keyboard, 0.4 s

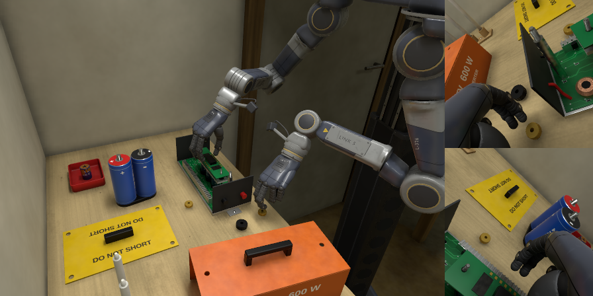R -30 495 787, -1 100 0, -82 -1 -57, 37, tips 15 21 124, 23 72 125, 6 73 126, -10 41 65, -22 39 59. L 145 562 661, 0 100 0, 75 0 66, 37, tips 15 -20 124, 23 -73 125, 6 -73 125, -10 -40 66, -22 -39 60. Base. Camera 611, 1 51 86, 100 -3 0

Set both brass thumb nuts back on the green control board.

R> a29 f10 s57 i1 q29 L> a12 f7 s6
